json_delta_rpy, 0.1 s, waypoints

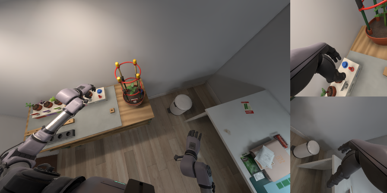R 281 -314 171, 24 -51 -83, 97 11 21, 96, tips 15 -12 123, 26 105 124, 5 106 125, -16 106 122, -40 102 103. L 429 487 245, 2 13 -99, -100 0 -2, 45, tips 15 -17 124, 23 -76 125, 5 -77 125, -11 -40 66, -27 -38 59. Base. Camera 217 14 924, 39 9 -92, 23 -97 0

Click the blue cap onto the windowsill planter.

{"done": true}
